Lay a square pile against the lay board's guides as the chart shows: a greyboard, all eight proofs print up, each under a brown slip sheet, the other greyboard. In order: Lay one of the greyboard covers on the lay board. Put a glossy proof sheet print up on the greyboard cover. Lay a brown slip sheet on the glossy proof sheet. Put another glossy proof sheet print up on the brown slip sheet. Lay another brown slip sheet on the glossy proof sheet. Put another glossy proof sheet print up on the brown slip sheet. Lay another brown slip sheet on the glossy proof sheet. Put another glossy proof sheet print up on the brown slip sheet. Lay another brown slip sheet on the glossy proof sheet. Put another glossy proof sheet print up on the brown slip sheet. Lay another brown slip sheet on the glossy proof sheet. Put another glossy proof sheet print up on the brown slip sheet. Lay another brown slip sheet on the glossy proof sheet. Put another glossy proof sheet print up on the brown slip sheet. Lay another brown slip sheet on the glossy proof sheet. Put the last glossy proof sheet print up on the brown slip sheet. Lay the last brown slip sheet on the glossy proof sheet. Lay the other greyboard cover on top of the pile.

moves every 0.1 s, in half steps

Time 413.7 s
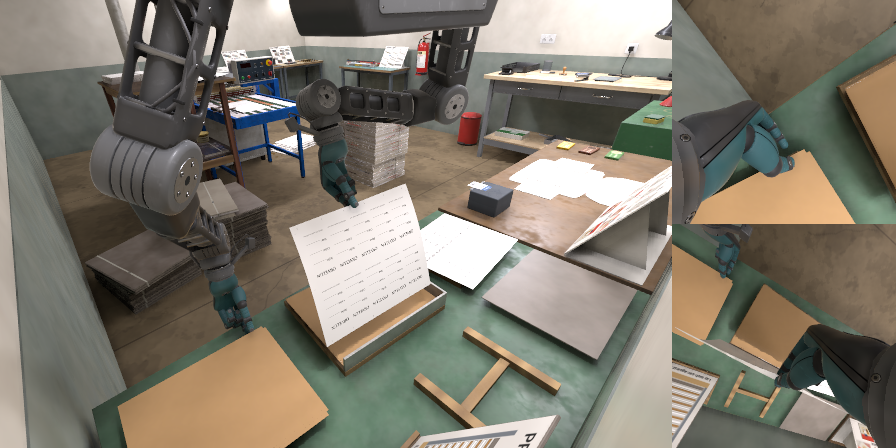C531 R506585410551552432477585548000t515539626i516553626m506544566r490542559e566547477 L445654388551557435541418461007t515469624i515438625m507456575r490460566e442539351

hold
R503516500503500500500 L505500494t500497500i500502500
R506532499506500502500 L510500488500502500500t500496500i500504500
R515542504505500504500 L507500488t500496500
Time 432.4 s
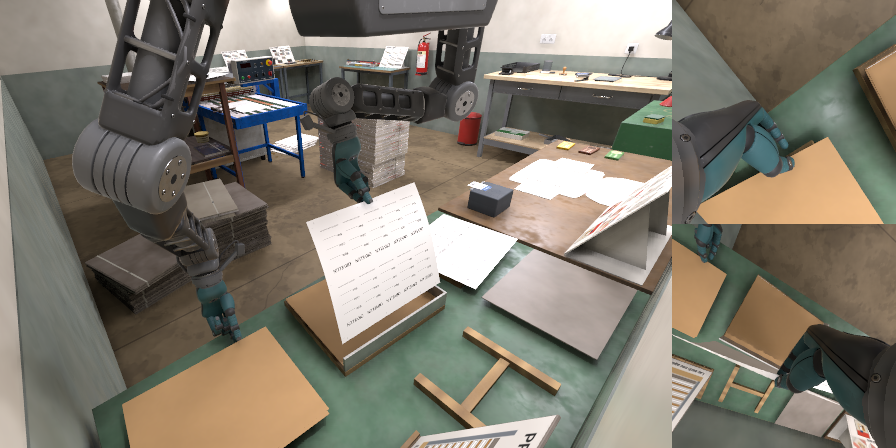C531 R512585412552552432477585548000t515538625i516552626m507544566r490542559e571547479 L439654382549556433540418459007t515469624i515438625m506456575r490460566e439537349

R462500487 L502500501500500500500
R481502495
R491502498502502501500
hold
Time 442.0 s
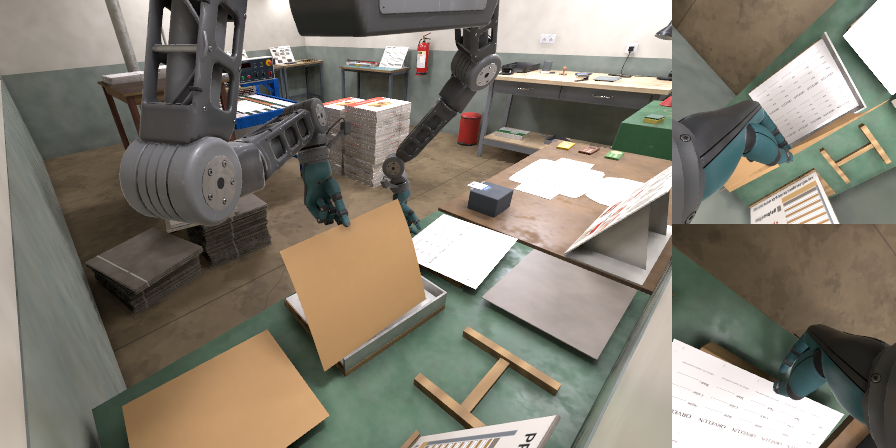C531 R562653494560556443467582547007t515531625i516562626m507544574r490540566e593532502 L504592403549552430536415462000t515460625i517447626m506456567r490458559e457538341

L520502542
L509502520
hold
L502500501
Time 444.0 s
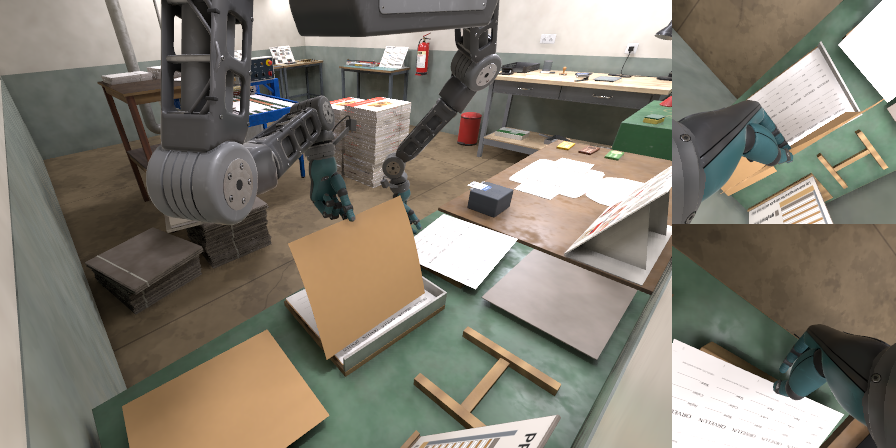C531 R562653494560556443467582547007t515531625i516562626m507544574r490540566e593532502 L506592407549552430536415462000t515460625i517447626m506456567r490458559e460541346

hold
hold
hold
hold
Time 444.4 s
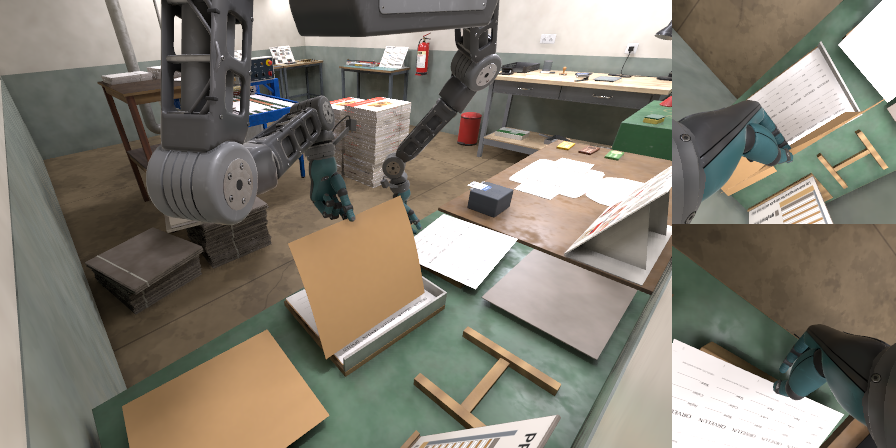C531 R562653494560556443467582547007t515531625i516562626m507544574r490540566e593532502 L506592408549552430536415462000t515460625i517447626m506456567r490458559e460541346

hold
hold
hold
hold
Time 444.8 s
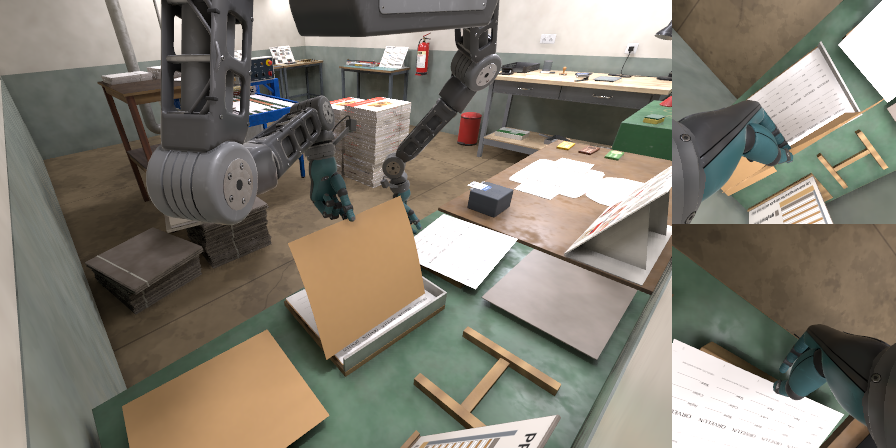C531 R562653494560556443467582547007t515531625i516562626m507544574r490540566e593532502 L506592408549552430536415462000t515460625i517447626m506456567r490458559e460541346

hold
R508500494500498500500t500501500i499499500 L509508502505500504500
R515500489 L519514508508500506500
R518500484500498500500 L531514513507500504500
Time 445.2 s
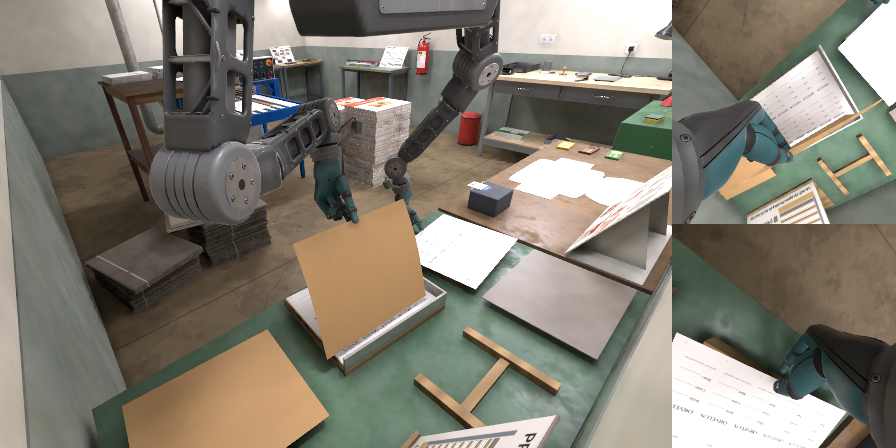C531 R564653493561556444466582546006t515532625i515561626m507544574r490540566e594531502 L508594409548556432538417459000t515460626i517447626m506456567r490458559e461542346

R515500489500498500500 L532514518
R509500492500498500500 L526514519
L516518521
R501500498 L490534534
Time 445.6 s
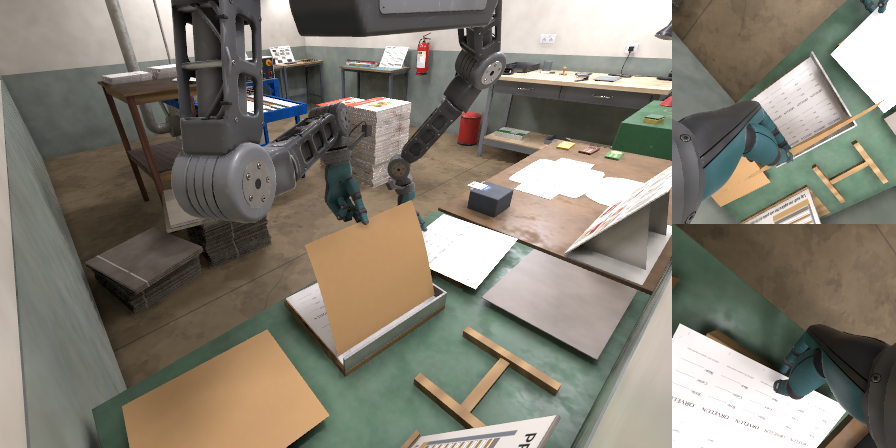C531 R566653491561557445466582546005t515532625i515561626m507544574r490540566e596531502 L513598413547556432538418458000t515460626i517447626m506456567r490458559e465544350

L462548549
L448556560
L448562563
L454572558
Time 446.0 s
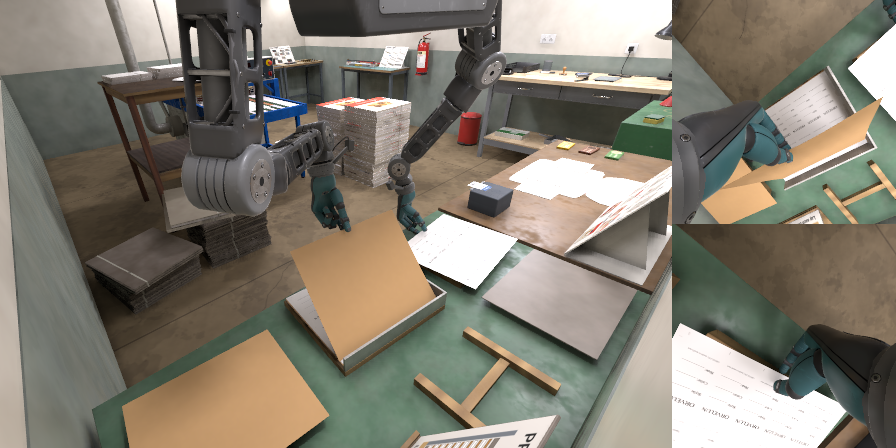C531 R566653491561557445466582546005t515532625i515561626m507544574r490540566e596531502 L502611426547556432539418458000t515460626i517447626m506456567r490458559e463547361

L461580551
L468588541
L475594534
L482592524
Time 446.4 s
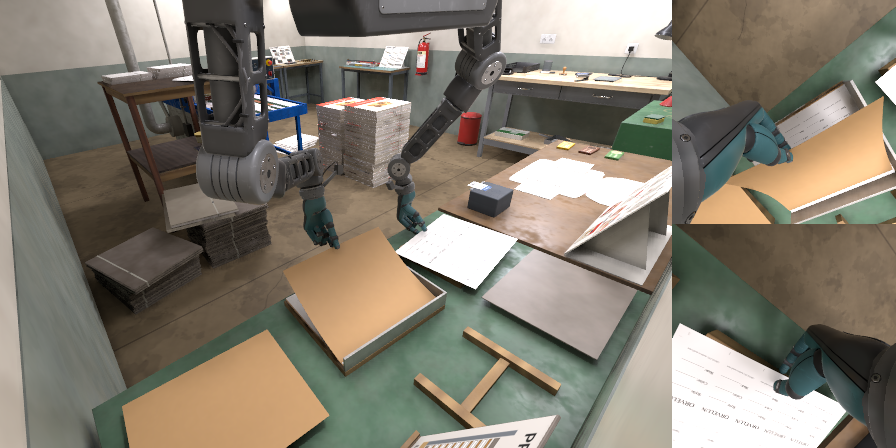C531 R566653491561557445466582546005t515532625i515561626m507544574r490540566e596531502 L496631434547556432538417459000t515460625i517447626m506456567r490458559e463549373

L488586518502498501500
L495574512
L501560506
L503544500
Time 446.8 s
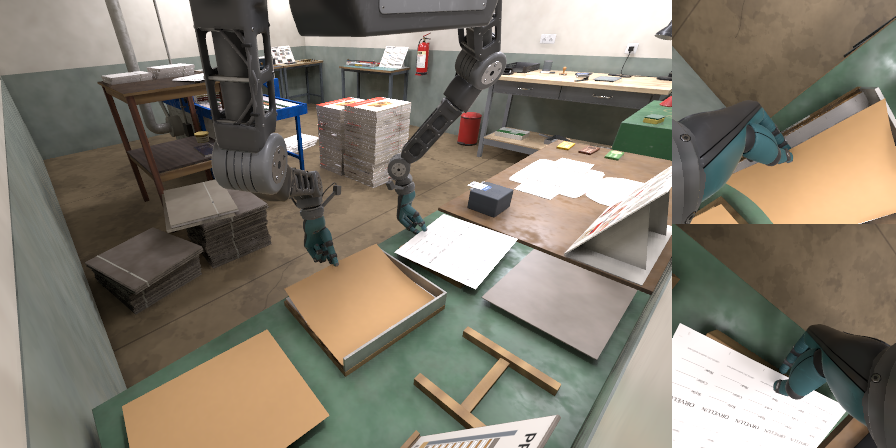C531 R566653491561557445466582546005t515532625i515561626m507544574r490540566e596531502 L495646436547556432539417459000t515460625i517447626m506456567r490458559e465549383

L504532498
L503518500
hold
hold
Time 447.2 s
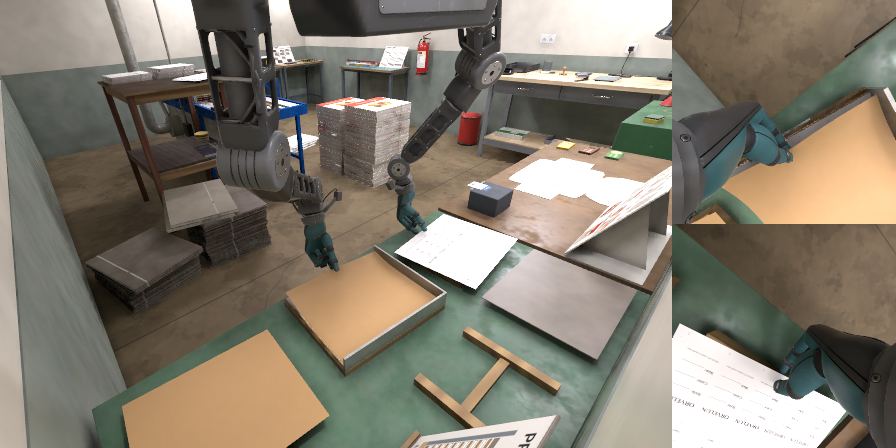C531 R566653491561557445466582546005t515532625i515561626m507544574r490540566e596531502 L495649436547557432539418458000t515460625i517447626m506456567r490458559e466549385

hold
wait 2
L501498498t501492497i501507497
L501496498t501498498i500501499m500500503r500501503
L500496500t500505499i499495499m500500506r500501505
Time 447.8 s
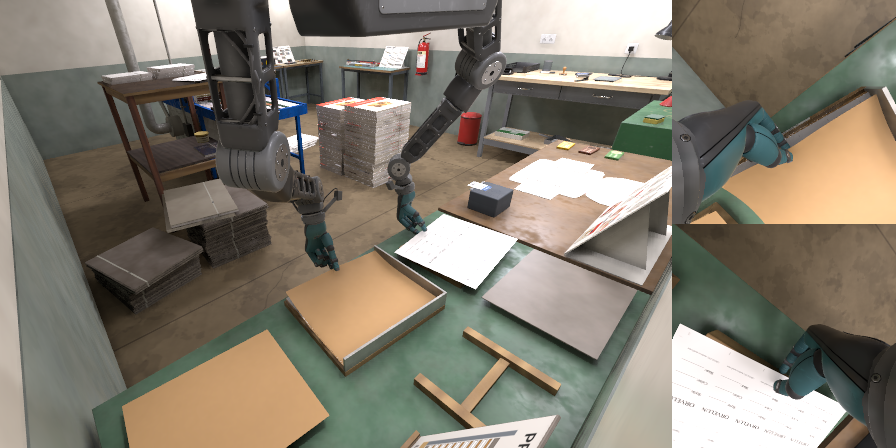C531 R566653491561557445466582546005t515532625i515561626m507544574r490540566e596531502 L495648436547557433539418458000t515460625i517446626m506456568r490459561e466549385

L497496503t500507499i499494499m500500506r500501506
L494498508t500507500i499493500m500500505
L491500514t500504500i499496500m500500502
L488500521t500501500
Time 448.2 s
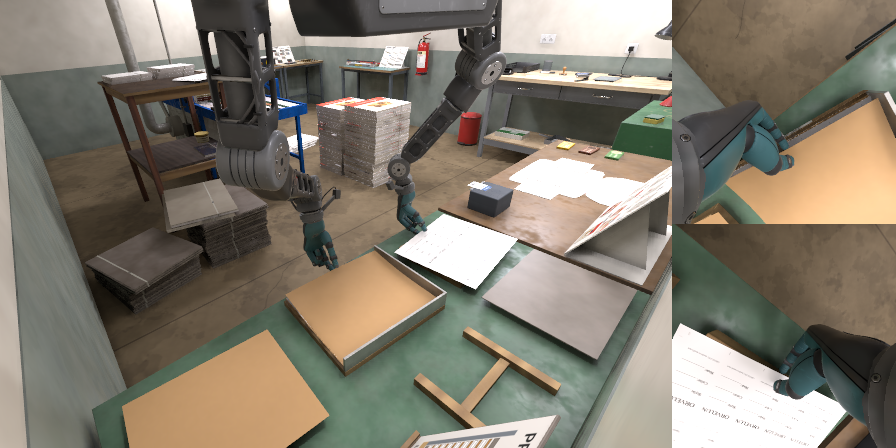C531 R566653491561556445466582546005t515532625i515561626m507544574r490540566e596531502 L494648438547557433539418458004t515467624i516439625m506456574r490460566e466549386

L484498526
L482498524
L484500523
L490500515
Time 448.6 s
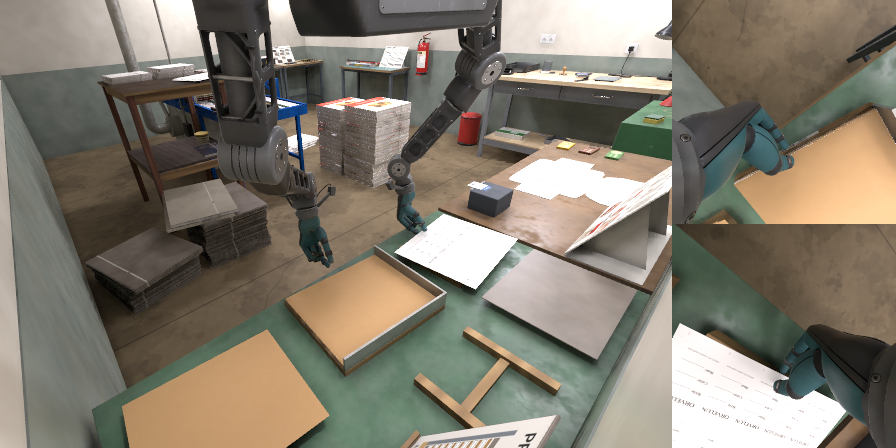C531 R566653491561557445466582546005t515532625i515561626m507544574r490540566e596531502 L490648443547557433539418459004t515467624i516440625m506456574r490460566e465548391

L494500511
hold
L499500502
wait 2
R500500497t500505500i501494500 L486500499t500502500i500498500
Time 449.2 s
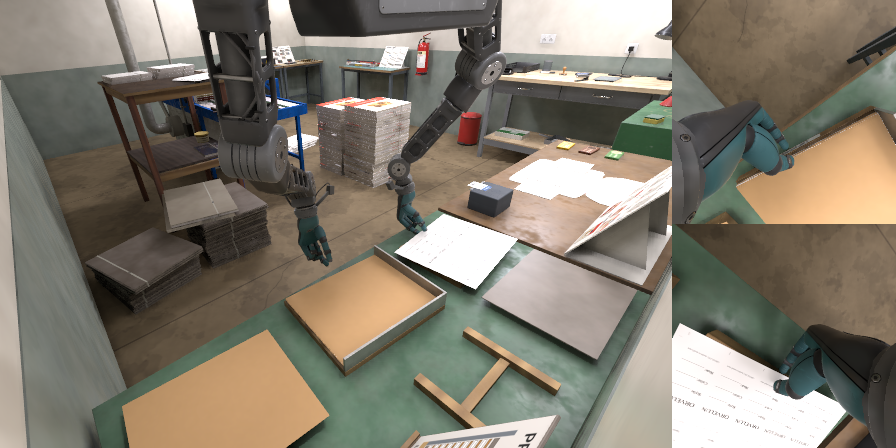C531 R566653491561557445466582546005t515532625i515561626m507544574r490540566e596531501 L489648444547557433539418458004t515467624i516440625m506456574r490460566e464548392

L467500496
Rt500505500i501493500 L441500490e465498489
Rt500505500i501494500 L424500482
Rt500505500i500497500 L413500464
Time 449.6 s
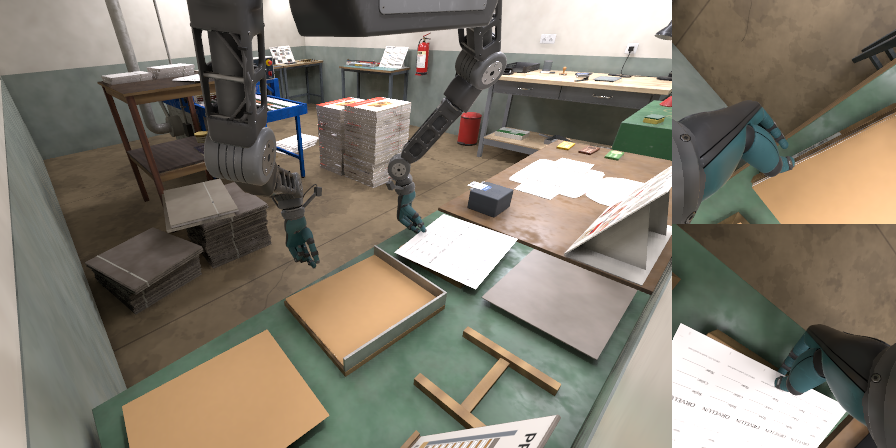C531 R566653491561557445466582546000t515537625i516555626m507544574r490540566e596531501 L478648441547557432539418458007t515469624i516438625m506456574r490460566e458548390

R501498498t500506499i500499499 L417502447
R503488497t500507499i500498499 L431508423
R503472497t501508497i502491497m500500499r500500499 L451512408
R505454497t501509497i502490497m500500497r500500497 L472516396
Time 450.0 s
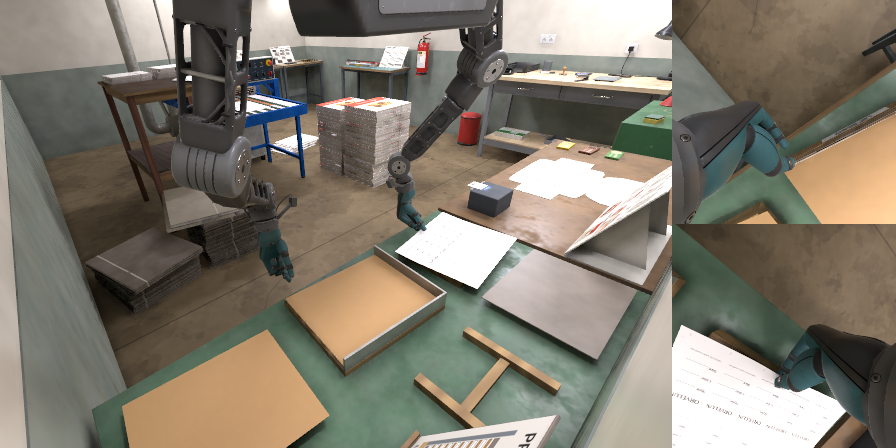C531 R566650491561557445466582546000t515538625i517552626m507544574r490540566e598529502 L463649426547557432539418458007t515469624i516438625m506456574r490460566e451547376

R507438495 L477516396
R512418492t500511497i501492497m500500497r500500497 L476516397
R517404486m500500497r500500497 L470516398
R528402479497500497500m500500497e551430526 L455514406
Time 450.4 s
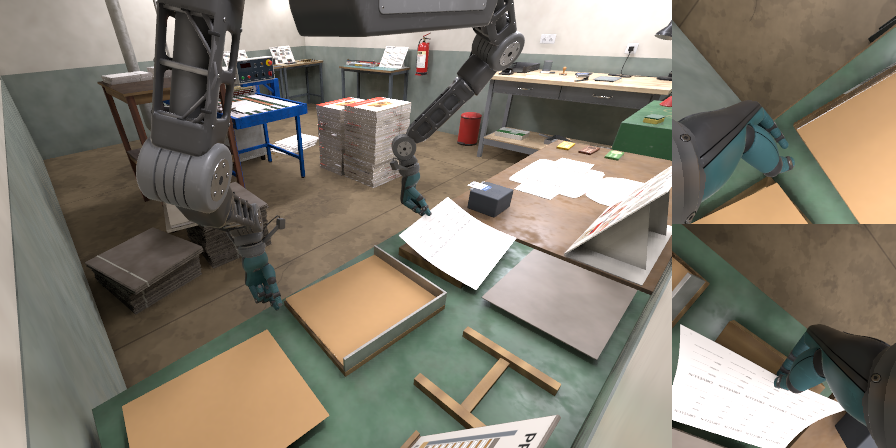C531 R568634489561557445465582546000t516538625i517551625m507544570r490540562e609518507 L458653403547557432539418458007t515469624i516438625m506456574r490460566e448544359

R534404471494500495500m500500497r500501498 L437510417501498498500
R536406465494500492500 L422506425
R540408458494500492500r500501499 L418504427e462474471
R544412453494500495500m500500499 L417502431
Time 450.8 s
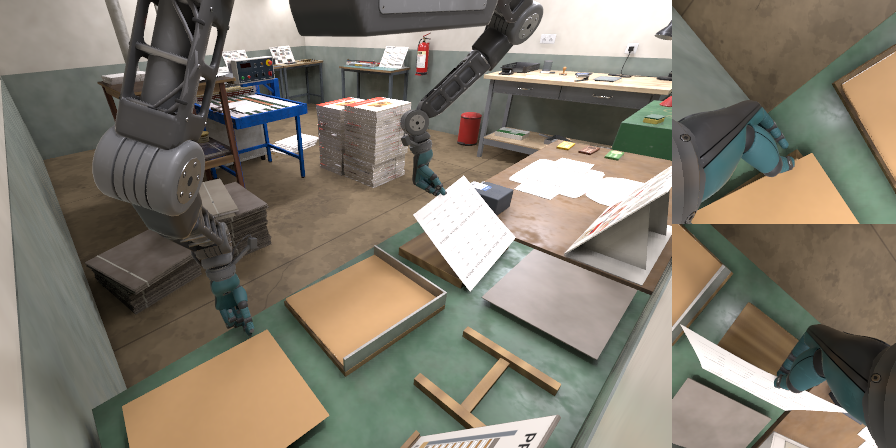C531 R576613481563553444468584544000t515538625i517551625m507544567r490541560e618503511 L443654386548557433539418459007t515469624i516438625m507456574r490460566e441538351

R545416449494500495500 L417502434
R546418444494500495500 L425502440
R541422443494502495500 L434502448
R522430438495504496500 L450502464
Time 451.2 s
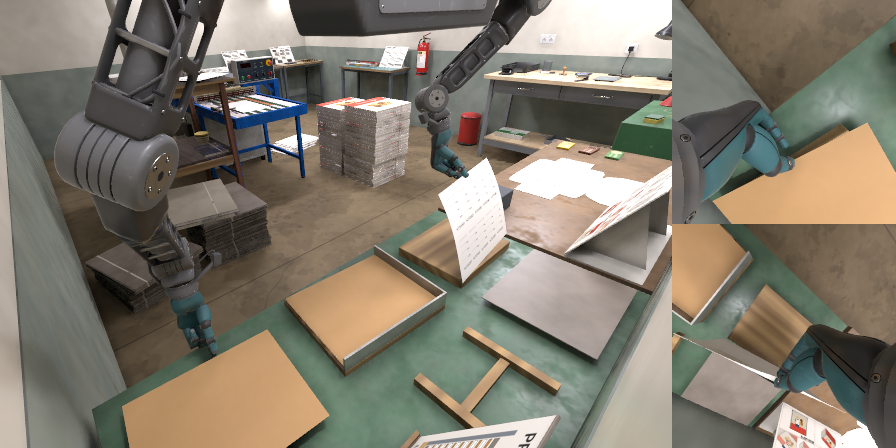C531 R586595470565549442471587541000t515537625i517551625m507544566r490542559e624488512 L427654373548556433539418459007t515469624i516438625m506456574r490460566e436534348

R498438431497508497500 L468500476
R471452422498512499500 L482500488
R450466420498512499500 L494500495
R433482421498510499500
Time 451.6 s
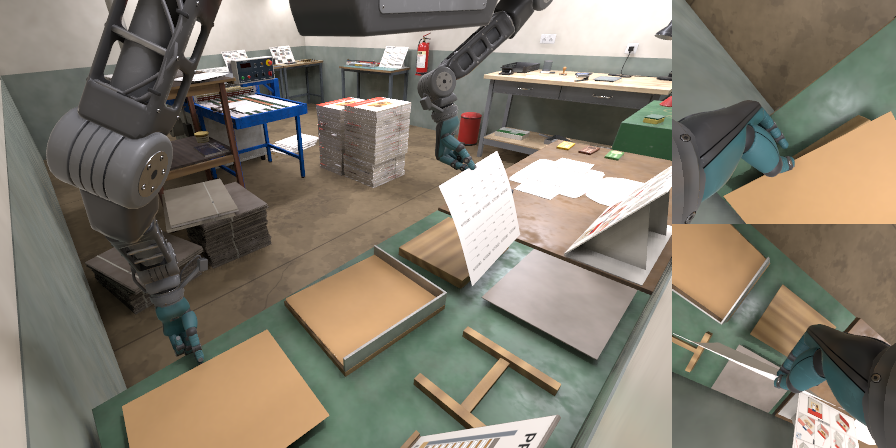C531 R580584453560548436475587542000t515537625i517551625m507544566r490542559e625489511 L422655369548557433539418459007t515469624i516438625m506456574r490460566e435534348

R423494426500508500500
R418498430500506500500
R417500431500506500500e450610464
R414500434500506500500e439606460
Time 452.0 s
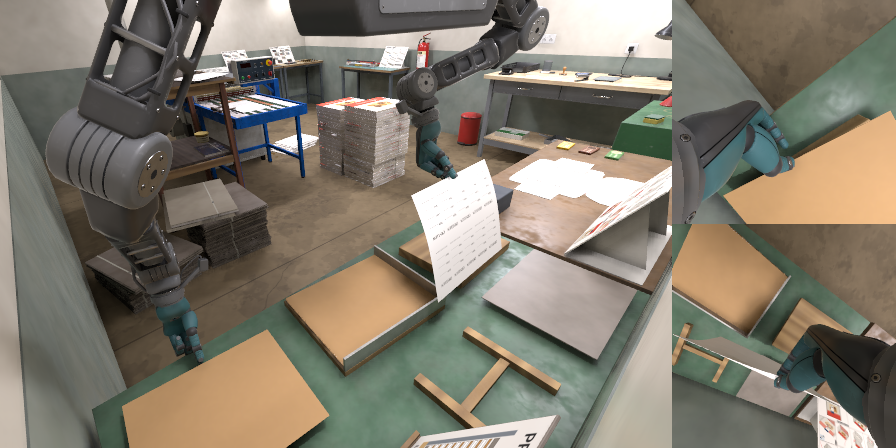C531 R563584437557548433477587544000t515537625i517551625m507544566r490542559e617513504 L422655369548557433539418459007t515469624i516438625m507456574r490460566e435533347

R413500439502504501500e432600454
R412500440502504501500
R409500443502504501500
R405502448
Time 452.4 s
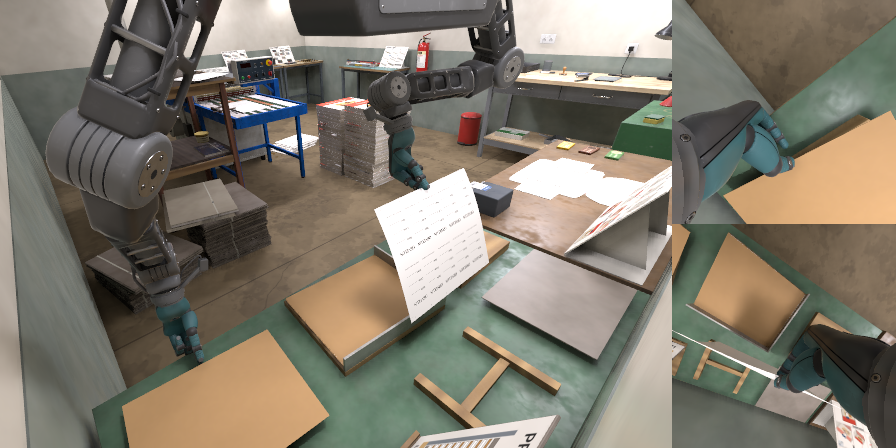C531 R544584424554549432478586545000t515537625i517551625m507544566r490542559e602533493 L422655369548557433539418459007t515469624i516438625m506456574r490460566e435533347

R403502451502502501500
R401502457503502503500
R400502461503502503500
R403502470e407530465
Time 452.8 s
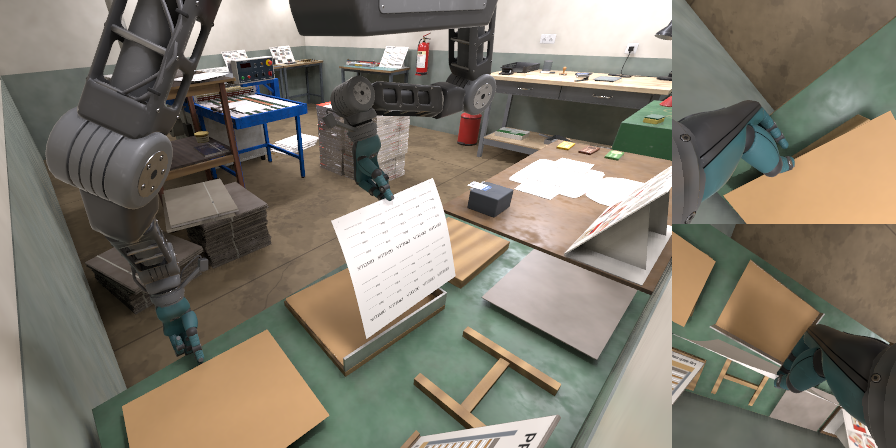C531 R523584414553551432478585547000t515537625i517551625m507544566r490542559e582545481 L422655369548557433539418459007t515469624i516438625m507456574r490460566e435533347

R413500477500502503500
R433500484
R456500490502500501500
R478502495
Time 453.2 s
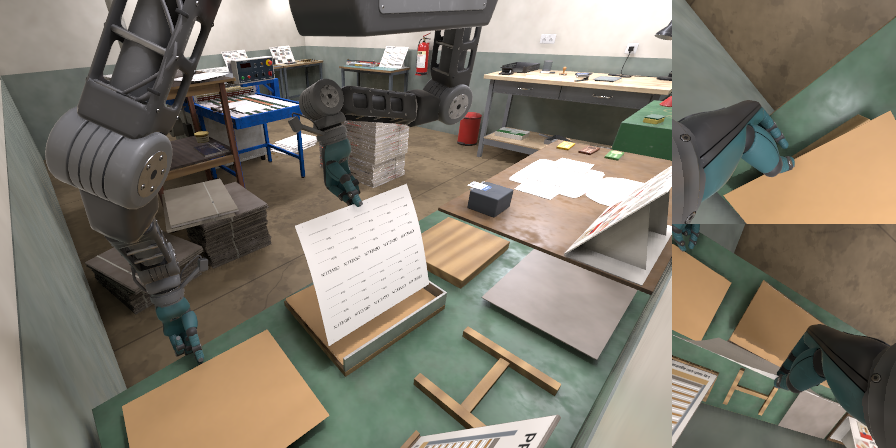C531 R508585410552552432477585548000t515537625i517551625m507544566r490542559e567548476 L422655369548557433539418459007t515469624i516438625m506456574r490460566e435534347

hold
R500500500
hold
hold
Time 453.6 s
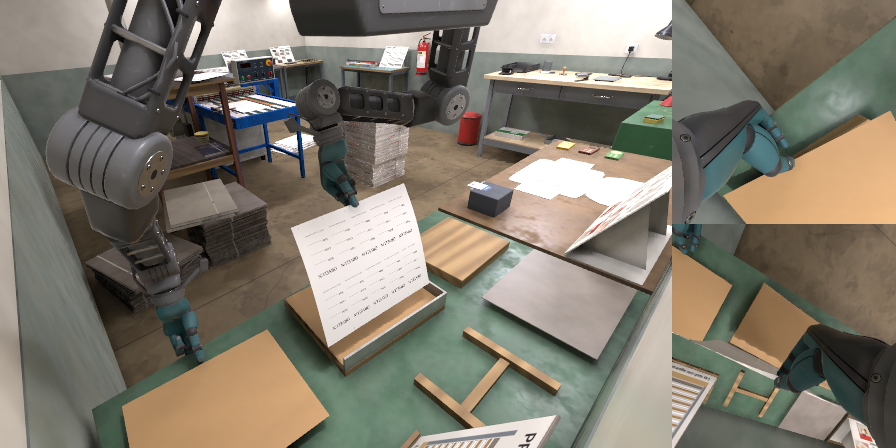C531 R507585410552552433477585548000t515537625i517551625m507544566r490542559e566548476 L422655369548557433539418459007t515469624i516438625m506456574r490460566e435534347

hold
hold
hold
hold
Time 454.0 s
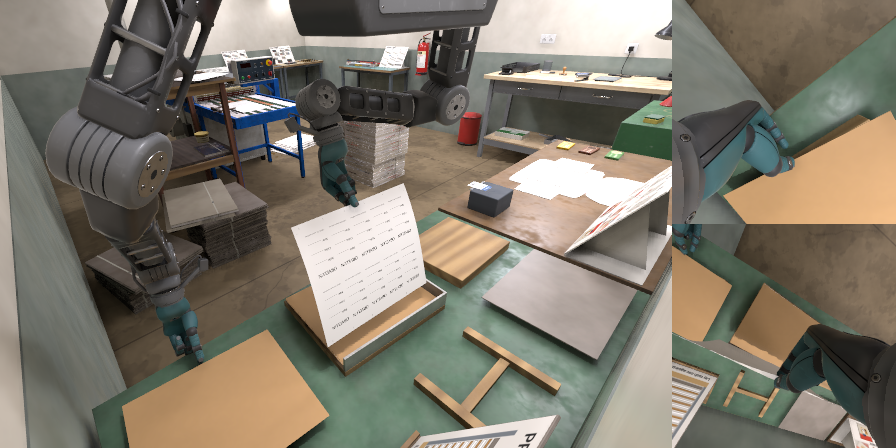C531 R507585410552552432477585548000t515537625i517551625m507544566r490542559e566548476 L422655369548557433539418459007t515469624i516438625m506456574r490460566e435534347

hold
hold
hold
hold
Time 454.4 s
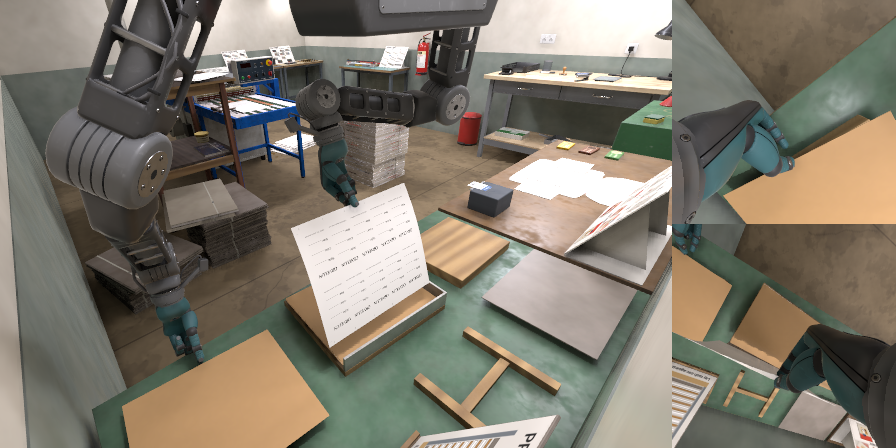C531 R507585410552552432477585548000t515537625i517551625m507544566r490542559e566548476 L422655369548557433539418459007t515469624i516438625m506456574r490460566e435534347

hold
hold
hold
hold
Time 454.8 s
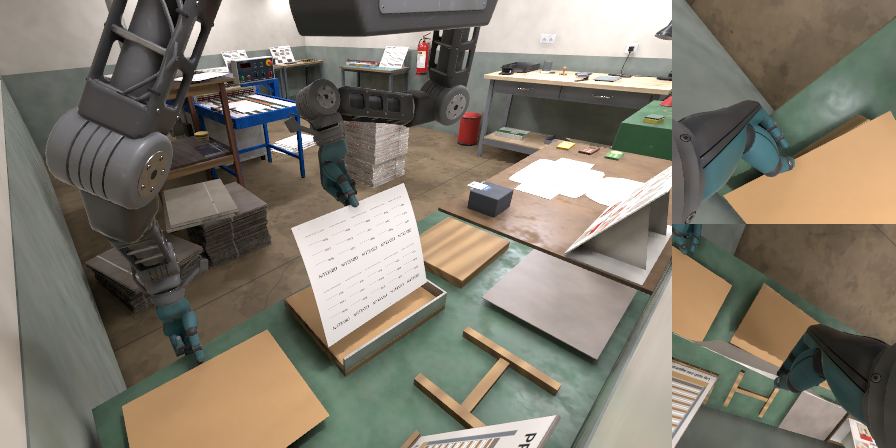C531 R507585410552552432477585548000t515537625i517551625m507544566r490542559e566548476 L422655369548557433539418459007t515469624i516438625m506456574r490460566e435534347

hold
hold
hold
hold
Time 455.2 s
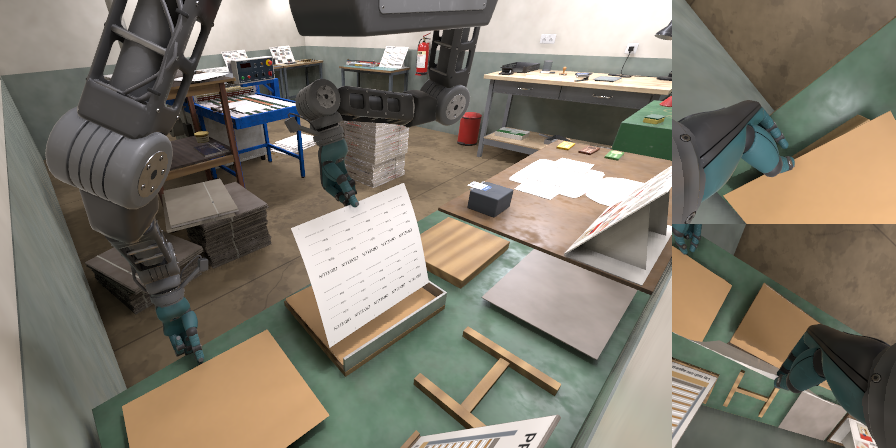C531 R507585410552552432477585548000t515537625i517551625m507544566r490542559e566548476 L422655369548557433539418459007t515469624i516438625m506456574r490460566e435534347

R503514500502500501500 L504500493t500499500
R507530501505500504500 L508500484t501495499i500504499m500500498r500500499
R515542504506502505500 L512500479t500499500i500501500m499500500r500500501
R521542512505502504500 L510500482t500497500i500502500m499500500r500500499
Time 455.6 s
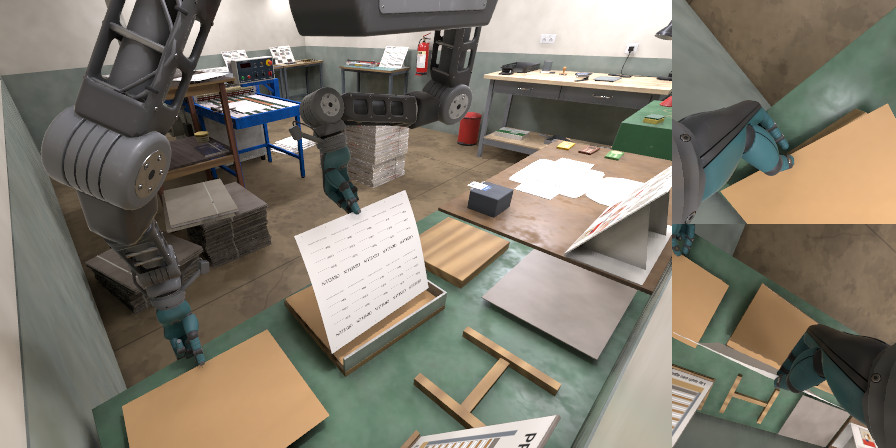C531 R509592411550556434475583551000t515537625i517551625m507544566r490542559e570547477 L424654366548557433539418459003t515466624i516440625m506456573r490460566e435532345

R527530517 L506500489t500496499i500502499m500500497r500500497
R530518520 Lt500499500i500501500m500500501r501500500
R522516521 L500500500t500503501i500498501r500500502
R505522522 Lt500504501m500500502r500500502
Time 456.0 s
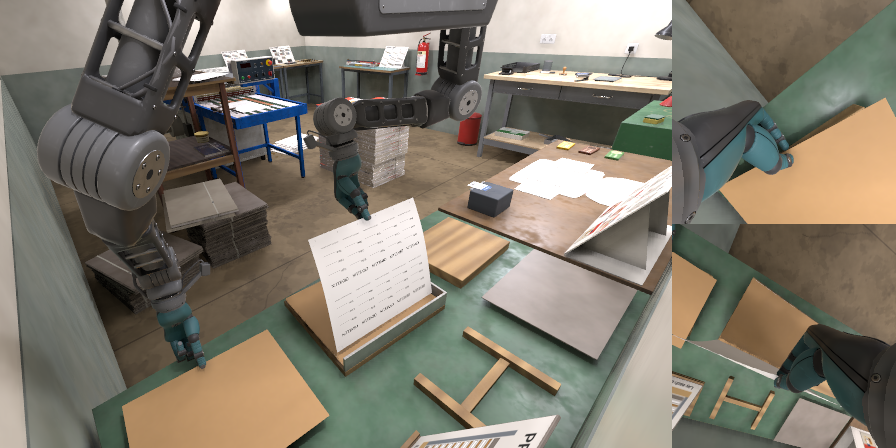C531 R514596415550556434475582551000t515537625i517551625m507544566r490542559e575546480 L425655365548557433539418459003t515466624i516440625m506456574r490460566e435532344

R478536533
R456550550i501492497
R447558558e461498519
R447564558502500501500
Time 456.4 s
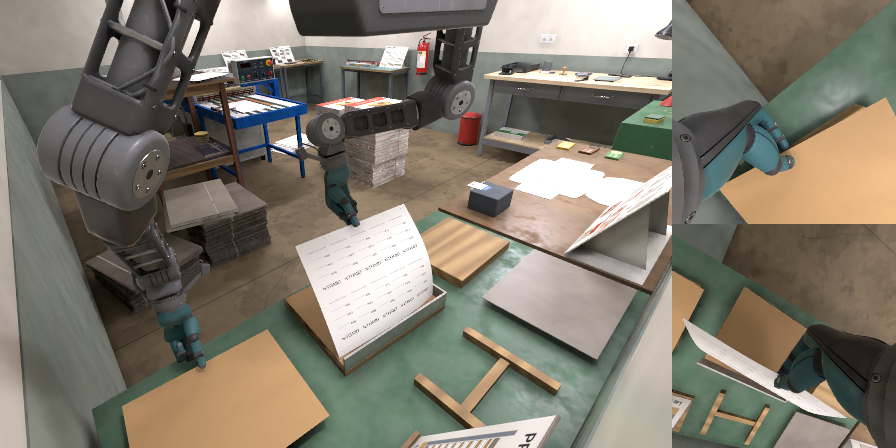C531 R506606424550556434475582551000t515537626i517551625m507544566r490542559e570546483 L424655365548557433539418459005t515468624i516439625m506456574r490460566e435532344

R453572554
R459580547
R468588539
R475592531
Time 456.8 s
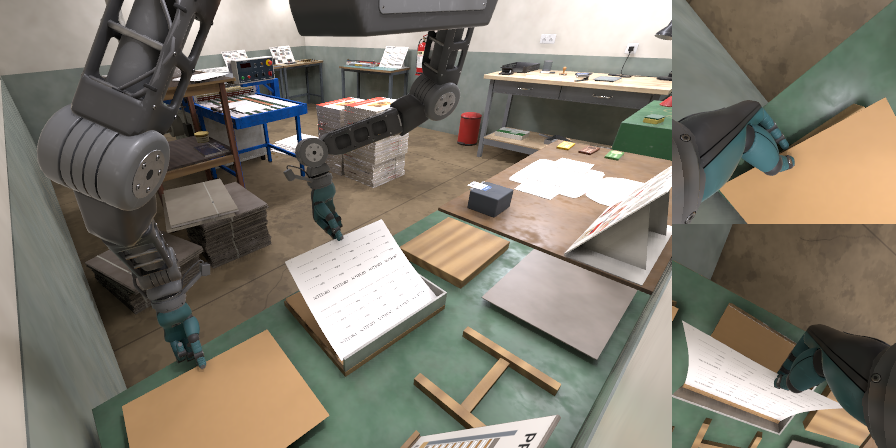C531 R497623435550556434475582551000t515537626i517551625m507544566r490542559e561546483 L425655365548557433539418459005t515468624i516439625m506456574r490460566e435532344

R482592522
R487586515
R494572508
R500556503
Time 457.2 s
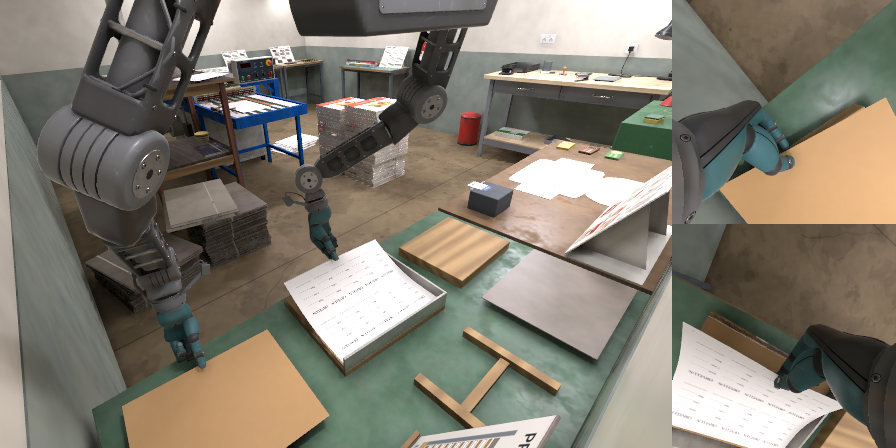C531 R494641438550556434475582551000t515537626i517551625m507544566r490542559e553546477 L424654365548557433539418459005t515468624i516439625m506456574r490460566e435532344

R504542501
R503530500
R501518498
R501508498
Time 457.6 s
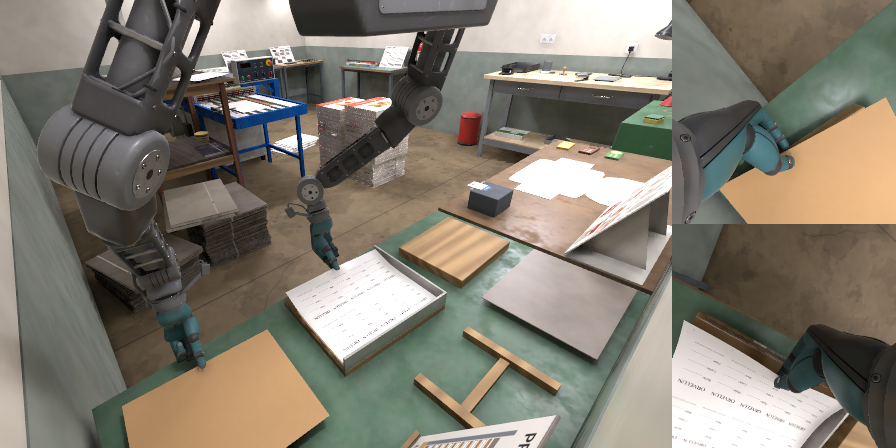C531 R495648438550556434475582551000t515537626i517551625m507544566r490542559e549546474 L424654365548557433539418459005t515468624i516439625m506456574r490460566e435532344

hold
hold
R501496498
R501494498t500508498i501495499m500500502r500500501
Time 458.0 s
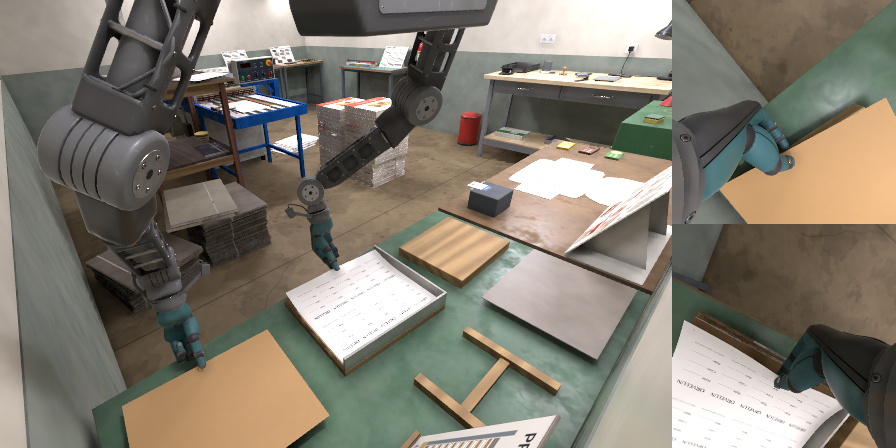C531 R495648438550557434475582551000t515537626i517551625m507544566r490542559e550546474 L424654365548557433539418459005t515468624i516439625m506456574r490460566e435532344

R500496500t500502499i500503500m500500505r500499504
R497498503t500497499i499510501m500500506r500499505
R494498508t500496499i498513501m499500506r500499505
R490498512t500496499i498514500
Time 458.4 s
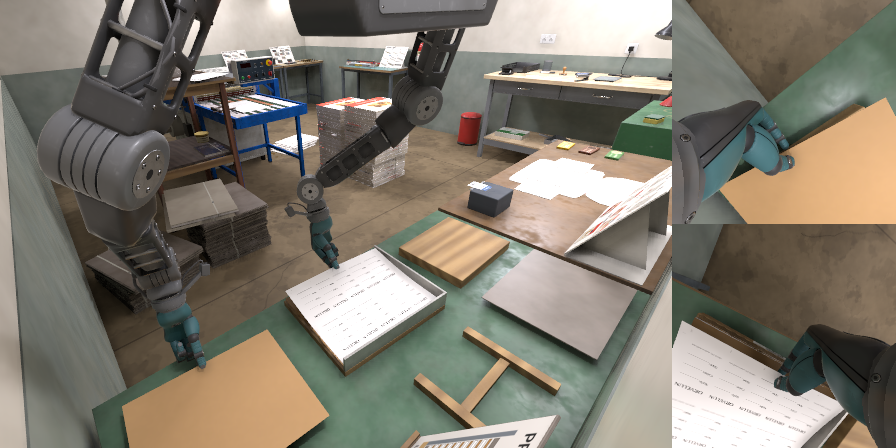C531 R495647439550557435475582551000t515535625i516557627m506544573r490540564e550546475 L425655365548557433539418459005t515468624i516439625m506456574r490460566e435532344

R485500519i500504498m500500502e483494512
R482500524t500499500i500499499
R482500524
R485500521
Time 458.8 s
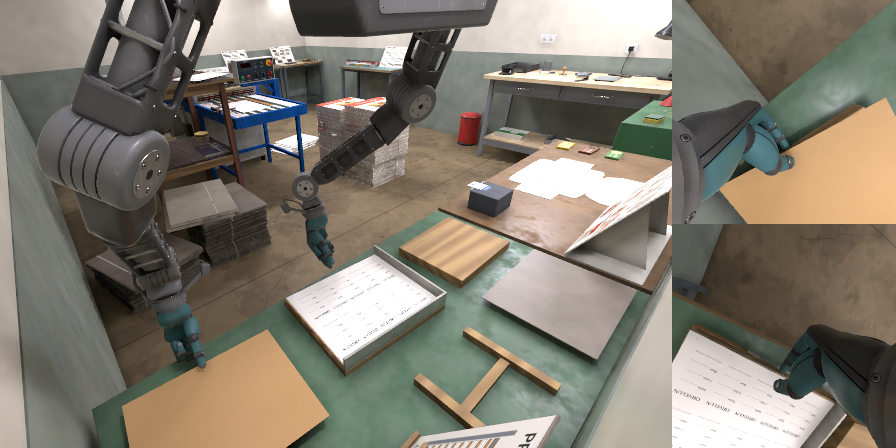C531 R491647443550557434475582551005t515533624i516561626m506544575r490540566e546545477 L424655365548557433539418459005t515468624i516439625m506456574r490460566e435532344

R489500514
R492500509
R496500505
hold
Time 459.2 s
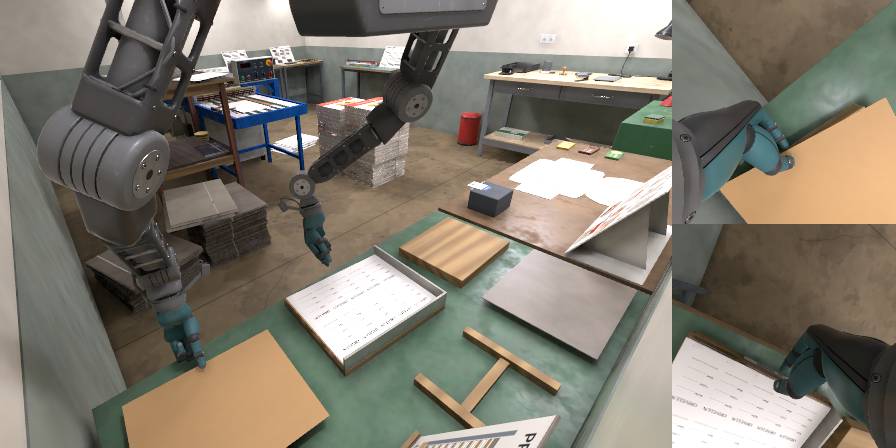C531 R489647446550557434475582551004t515533624i515561626m506544575r490540566e544545477 L425654365548557433539418459005t515468624i516439625m506456574r490460566e435532344

R499500502
hold
hold
hold
R512492507499498502500t500495500i500506500 L501500498t500494500i500505500
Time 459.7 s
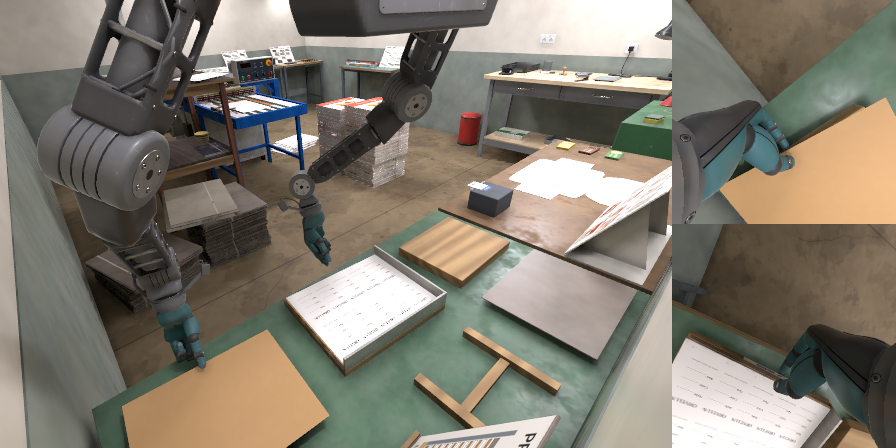C531 R489647446550557434474582551005t515533624i515561626m506544575r490540566e544545477 L424654365548557433539418459005t515467624i516439625m506456574r490460566e435532344

R523484516497494503500t500483500i500518500 L503500497500502500500
R541472532496492505500t500482500i500518500 Li500505500
R553462539495490506500 Lt500495500i501505500
R573458547495488506500 L502500501t500495500i501505500
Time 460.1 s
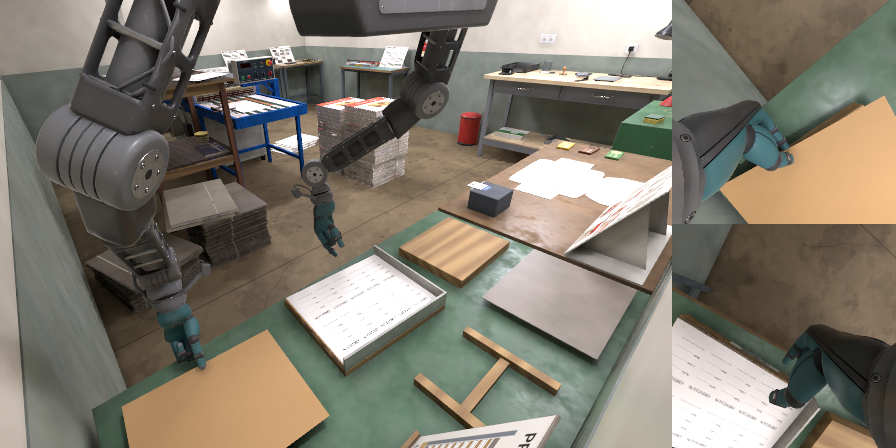C531 R499640453552557437468582547031t515515624i515579626m506544575r490540566e556545485 L425654365547557432539418458000t514463625i516445626m506456574r490460566e435532344

R583456547496488507500 L502498501i501506499
R591462547498490506500e600474554 L503488500t501498499i501507498
R598472542499494504500e598466547 L503472497i501507498
R602480530502498504500 L502454494t501492498i501505499
